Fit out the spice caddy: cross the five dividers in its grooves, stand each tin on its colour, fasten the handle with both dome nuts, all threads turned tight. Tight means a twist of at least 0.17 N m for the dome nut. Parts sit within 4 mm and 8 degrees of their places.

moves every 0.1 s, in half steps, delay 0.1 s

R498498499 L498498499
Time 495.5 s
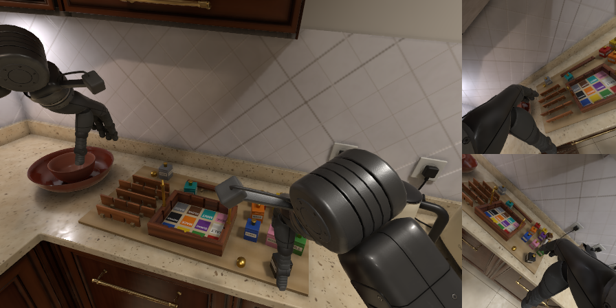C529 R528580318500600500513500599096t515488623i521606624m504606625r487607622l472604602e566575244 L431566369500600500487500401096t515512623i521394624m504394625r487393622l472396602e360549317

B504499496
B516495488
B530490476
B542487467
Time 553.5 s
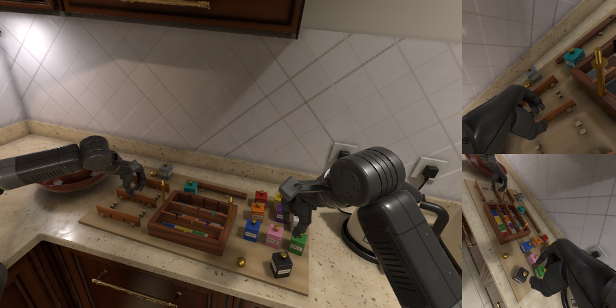C529 R540591343499600500476500597015t515525624i515568626m506543575r490540566l479539560e578590267 L429632411500600500471500404020t515470624i524436625m506435625r490460566l479461560e352592350

hold
hold
hold
hold
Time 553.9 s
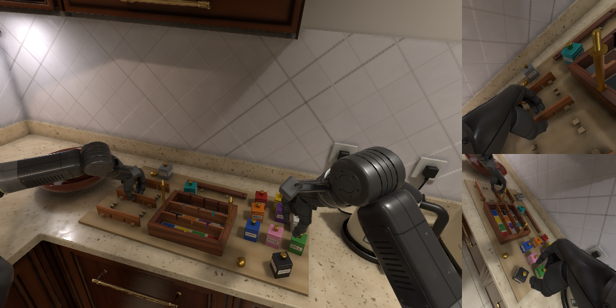C529 R540590343499600500476500597015t515525624i515568626m506543575r490540566l479539560e578590267 L429634411500600500471500404020t515470624i524436625m506435625r490460566l479461560e352593350

hold
hold
L501498498
hold
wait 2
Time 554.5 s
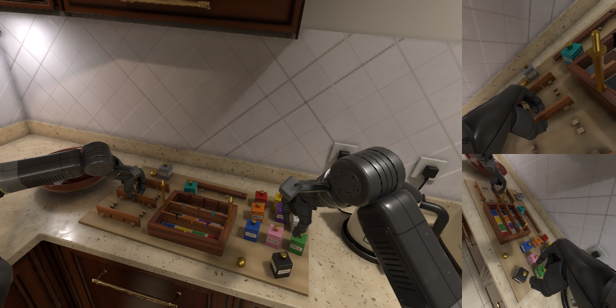C529 R540590343499600500476500597015t515525624i515568626m506543575r490540566l479539560e578590267 L430634411500600500471500404020t515470624i524436625m506435625r490460566l479461560e353593350

Lt501492500i497508500m498509500
hold
Li498508500
Lt500497500
hold
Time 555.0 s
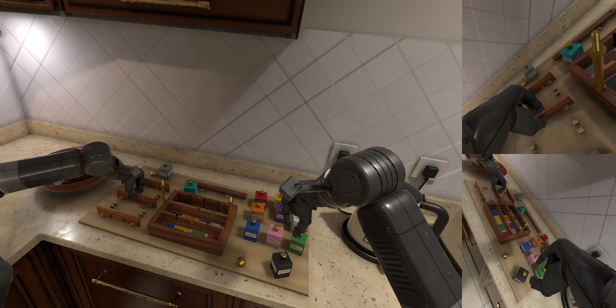C529 R540590343499600500476500597015t515525624i515568626m506543575r490540566l479539560e578590267 L430634411500600500471500404005t516463625i521443625m504444625r490460566l479461560e353593350

Lt499497500
Lt499496499m499502500
Lt499495499
Lt499495498i500502499
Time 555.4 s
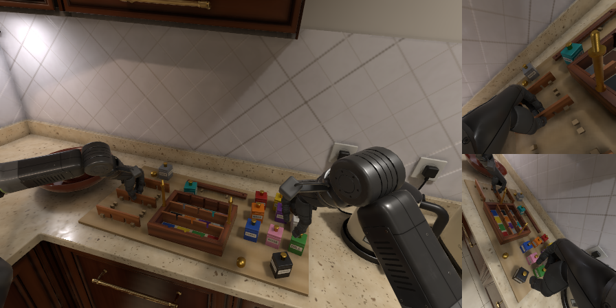C529 R540590343499600500476500597015t515525624i515568626m506543575r490540566l479539560e578590267 L430634411500600500471500404003t515462625i521444626m504444626r490460566l479461560e353593350

Lm501502500
Lt499495497i500503499
Lm502503499
Li499504499m502503497
